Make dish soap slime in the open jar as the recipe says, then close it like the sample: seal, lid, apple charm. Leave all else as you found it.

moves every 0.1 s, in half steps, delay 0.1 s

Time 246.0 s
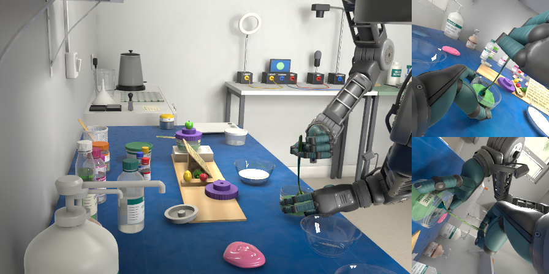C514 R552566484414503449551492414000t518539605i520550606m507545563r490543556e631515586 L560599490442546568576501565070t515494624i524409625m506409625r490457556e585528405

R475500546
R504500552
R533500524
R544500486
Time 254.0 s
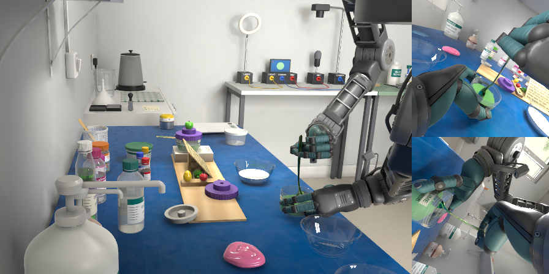C514 R553566484414503449551492414000t518539605i520550606m507545563r490543556e631515585 L560599490442546568576501565070t515494624i524409625m506409625r490457556e585528405

R473500545
R504500554
R535500525
R547500491
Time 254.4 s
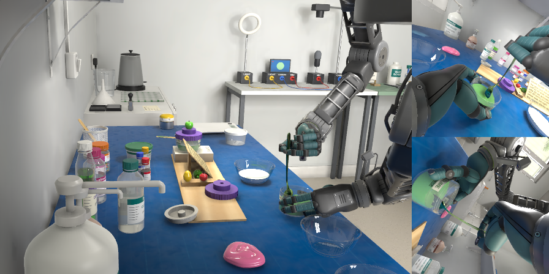C514 R548566491414503449551492414000t518539605i520550606m507545563r490543556e630513589 L560599490442545568576501565070t515494624i524409625m506408625r490457556e585528405

R534500479
R512500491
R500500500
hold
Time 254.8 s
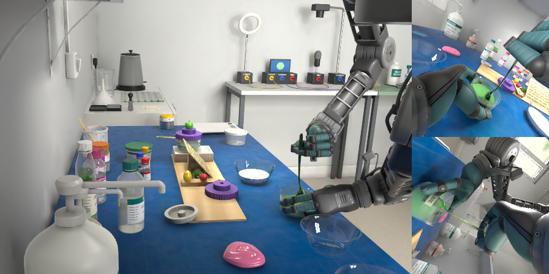C514 R555566489414503449551492414000t518539605i520550606m507545563r490543556e634511588 L560599490442546568576501565070t515494624i524409625m506409625r490457556e585528405

hold
hold
hold
hold
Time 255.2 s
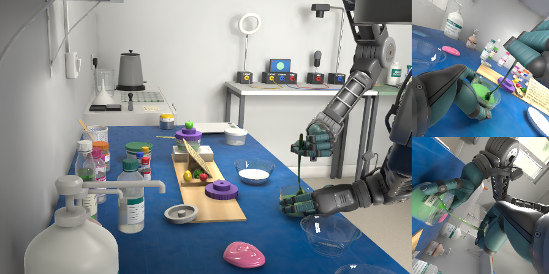C514 R555566489414503449551492414000t518539605i520550606m507545563r490543556e634511588 L560599490442546568576501565070t515494624i524409625m506409625r490457556e585528405

hold
R494500474
R482500455
R465500473
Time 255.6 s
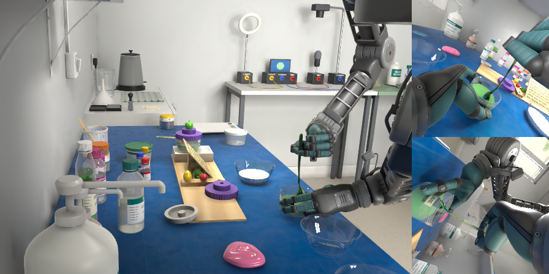C514 R554566486414503449551492414000t518539605i520550606m507545563r490543556e633514586 L560599490442545568576501565070t515494624i524409625m506409625r490457556e585528405

R456500514
R475500547
R504498554
R536500523
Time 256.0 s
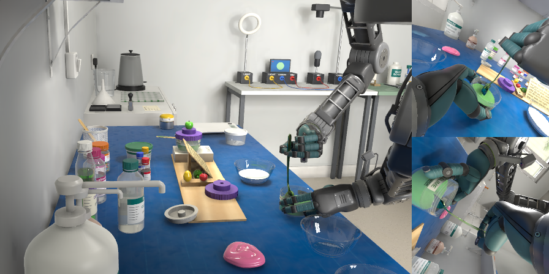C514 R548566490414503449551492414000t518539605i520550606m507545563r490543556e630513589 L560599490442545568576501565070t515494624i524409625m506408625r490457556e585528405

R545500484
R525500453
R496500448
R466500478
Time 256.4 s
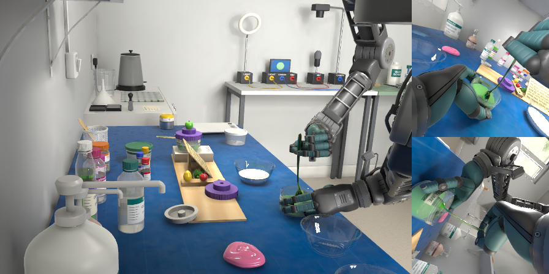C514 R554566486414503449551492414000t518539605i520550606m507545563r490543556e633514586 L560599490442546568576501565070t515494624i524409625m506409625r490457556e585528405

R456500514
R473500545e481492530
R504500552
R535500525
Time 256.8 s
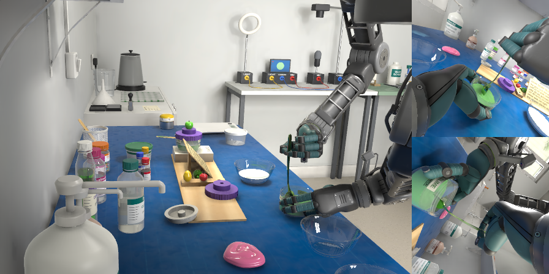C514 R548566488414503449551492414000t518539605i520550606m507545563r490543556e629515588 L560599490442546568576501565070t515494624i524409625m506409625r490457556e585528405

R546500486
R525500454
R494500447
R467498476
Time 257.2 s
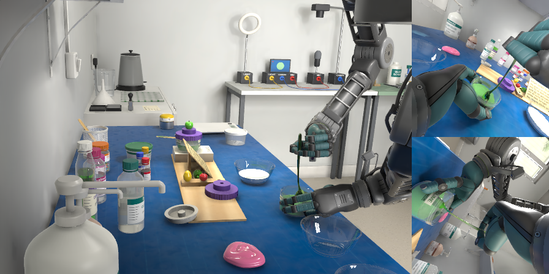C514 R554566488414503449551492414000t518539605i520550606m507545563r490543556e633513588 L561599490442546568576501565070t515494624i524409625m506408625r490457556e585528405

R456500514
R475500547
R504500554
R533500524
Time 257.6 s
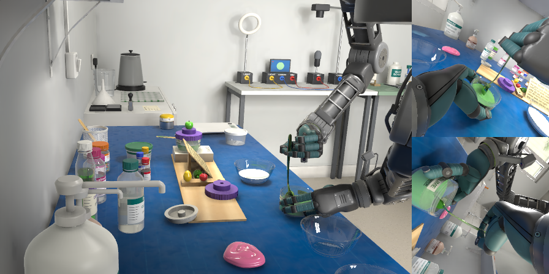C514 R548566490414503449551492414000t518539605i520550606m507545563r490543556e630513590 L560599490442545568576501565070t515494624i524409625m506408625r490457556e585528405

R545500484
R527500453
R496500448
R467500476
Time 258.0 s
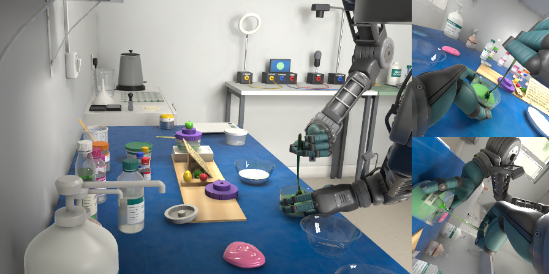C514 R554566486414503449551492414000t518539605i520550606m507545563r490543556e632514586 L560599490442546568576501565070t515494624i524409625m506409625r490457556e585528405

R454500514
R473500545
R504500554
R535500525
